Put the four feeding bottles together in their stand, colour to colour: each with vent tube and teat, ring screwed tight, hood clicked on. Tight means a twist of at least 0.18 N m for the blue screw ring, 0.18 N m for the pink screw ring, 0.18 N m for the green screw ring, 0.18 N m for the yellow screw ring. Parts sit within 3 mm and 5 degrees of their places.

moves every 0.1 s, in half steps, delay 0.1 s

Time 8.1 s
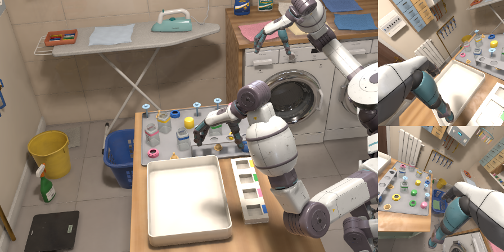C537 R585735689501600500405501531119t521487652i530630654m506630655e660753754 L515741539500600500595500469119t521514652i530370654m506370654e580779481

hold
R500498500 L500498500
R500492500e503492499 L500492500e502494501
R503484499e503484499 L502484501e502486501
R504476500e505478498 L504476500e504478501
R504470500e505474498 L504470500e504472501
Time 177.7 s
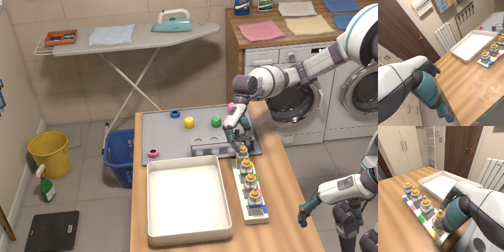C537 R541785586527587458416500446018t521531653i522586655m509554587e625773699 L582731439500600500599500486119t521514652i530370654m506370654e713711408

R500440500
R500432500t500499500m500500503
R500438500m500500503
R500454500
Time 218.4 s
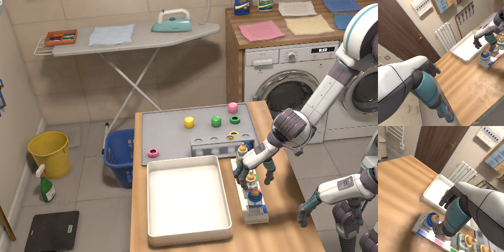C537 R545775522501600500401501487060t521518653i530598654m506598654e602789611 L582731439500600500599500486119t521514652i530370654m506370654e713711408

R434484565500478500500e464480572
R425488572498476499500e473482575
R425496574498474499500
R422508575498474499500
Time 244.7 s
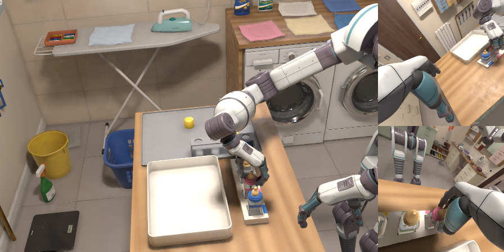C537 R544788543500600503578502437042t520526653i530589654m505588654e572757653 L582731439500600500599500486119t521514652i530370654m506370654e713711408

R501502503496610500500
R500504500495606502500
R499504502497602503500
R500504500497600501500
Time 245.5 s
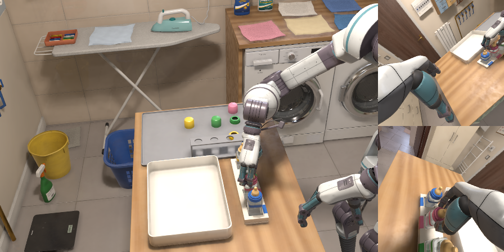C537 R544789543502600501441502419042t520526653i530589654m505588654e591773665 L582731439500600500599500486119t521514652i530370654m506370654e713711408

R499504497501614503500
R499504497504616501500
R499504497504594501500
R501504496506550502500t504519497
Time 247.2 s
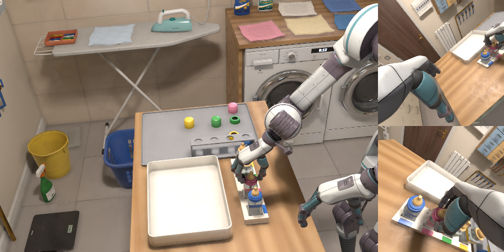C537 R544789542501600501400501499046t520524653i530591654m505589654e597786641 L582731439500600500599500486119t521514652i530370654m506370654e713711408

Rt500498500i500502500m500503500
Rt500496500i500504500m500505500
Ri500503500m500504500
Rt501498500m500503500
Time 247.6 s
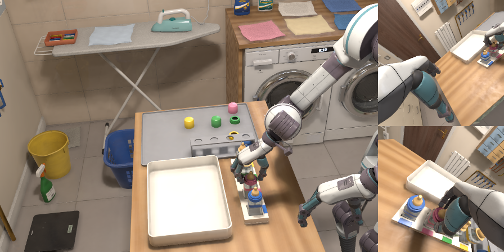C537 R544789542501600501400501499053t520520653i530594654m505593654e597786641 L582730439500600500599500486119t521514652i530370654m506370654e713711408

R500500500500496500500t501500500
R500492500500464500500t501499500i500503500m501503500
R502484501498422499500
R501482503498396499500
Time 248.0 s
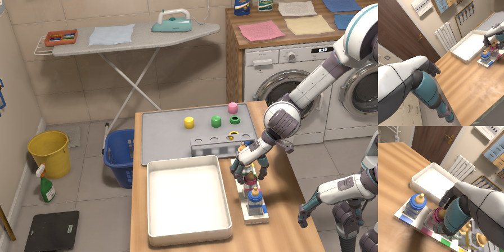C537 R544788542501600502404502472056t521520653i530596654m506596654e595782649 L582731439500600500599500486119t521514652i530370654m506370654e713711408

R502486505496388499500e467434609
R500492504496390499500
R500496504496392499500
R499500504497394497500
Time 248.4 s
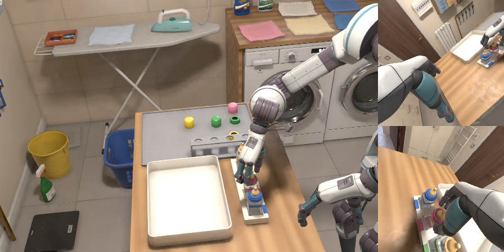C537 R545786543499600503453502412057t521519653i530597654m506597654e587769667 L582730439500600500599500486119t521514652i530370654m506370654e713711408

R497498503497398497500e462452511
R497498501497400497500
R500498500498398495500
R500500500500396496500
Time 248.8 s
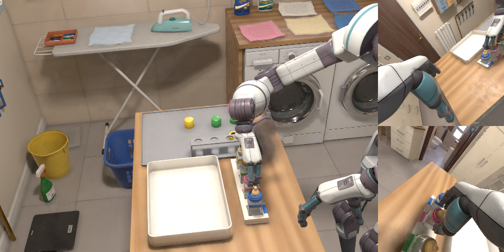C537 R545786543499600501525502403057t521519653i530597654m506597654e578759666 L582730439500600500599500486119t521514652i530370654m506370654e713711408

R499504497501394496500
R497510497501390496500
R497514497501388496500
R499512497503404499500t500504500i500498500m500498500
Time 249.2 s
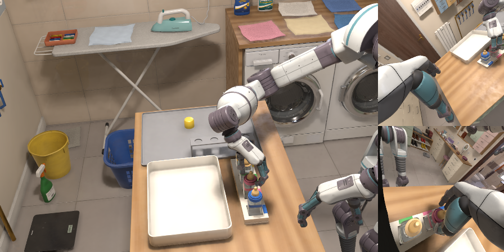C537 R544788543499600500586500449057t521519653i530597654m506597654e568754649 L582731439500600500599500486119t521514652i530370654m506370654e713711408

R499504497503446499500t500507500i500494500m500495500
R500500500t500510500i500491500m500491500
Rt500511500i500489500m500490501
Rt500501500i499500500m500501501
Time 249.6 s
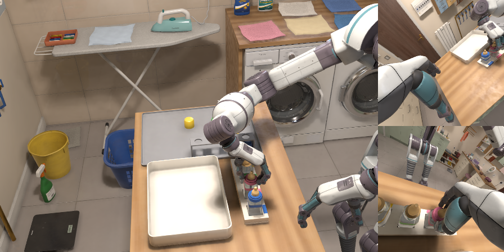C537 R544788543500600500596500471044t521526654i530591655m506589654e566752643 L582731439500600500599500486119t521514652i530370654m506370654e713711408

Rt501507498i499497499m500502499
Rt502515496i500493498m500500498
Rt502516497i500490498m500497499
R500500500500516500500t502516497i500487498m500495499e501498515
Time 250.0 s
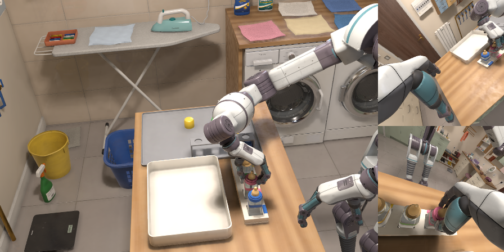C537 R544789543500600501596500471043t521528652i530592654m506591654e566752643 L582731439500600500599500486119t521514652i530370654m506370654e713711408

R502500501500558500500
R501502503499594502500i500486498m500495499e534518586
R502502505499608502500
R500504504497608501500
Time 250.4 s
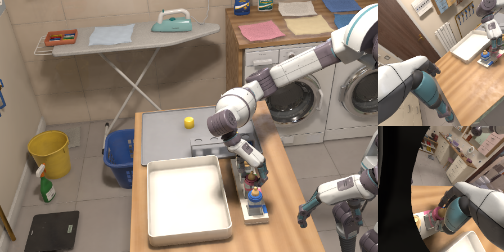C537 R544789543500600503565502424042t521528653i530591655m506589654e571755656 L582730439499600500599501486119t521514652i530370654m506370654e713711408

R501504503496606500500
R500504500497602501500
R500504500497600501500
R500504500499598504500
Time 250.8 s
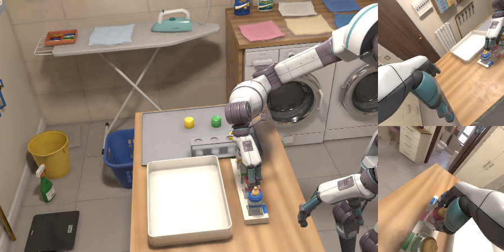C537 R544789543501600502496502400042t521527653i531591655m506589654e580759670 L582731439499600500599500486119t521514652i530370654m506370654e713711408

R500504500499598504500e543546506
R501504496499598502500
R500504496499602502500
R499504497501606503500
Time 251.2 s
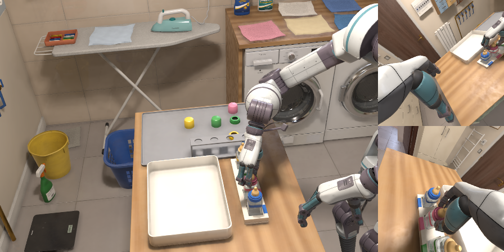C537 R544789542502600500432501427042t521527653i531591655m506589654e588770667 L582730439500600500599500486119t521514652i530370654m506370654e713711408

R499504497504610501500
R499506497504612501500e520558386
R499504497504584501500t505517497i499489498e504530412
R499504497504540501500
